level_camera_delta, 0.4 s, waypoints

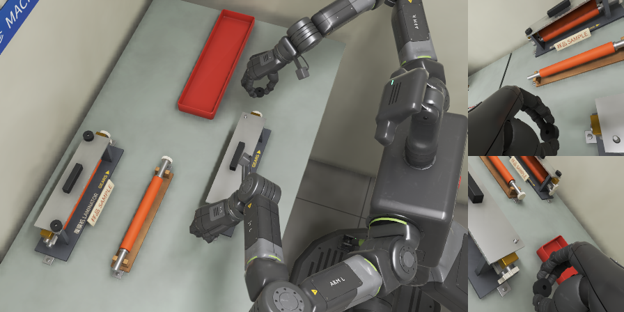R 86 1341 1028, 0 100 -1, -99 -1 -11, 19, tips 16 30 124, 24 64 125, 5 64 125, -10 43 56, -22 42 51. L -39 1341 611, 0 100 0, 99 0 10, 20, tips 15 -30 124, 23 -64 125, 6 -65 125, -10 -43 56, -22 -41 51. Base. Camera 1456, 1 85 52, 100 -1 0

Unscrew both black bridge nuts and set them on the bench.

R528543559500534499485t500511497i498495498m501494497r500500500l500500500 L472543440500534500485t500489497i500505498m500507497r500500500l500500500 B500500500
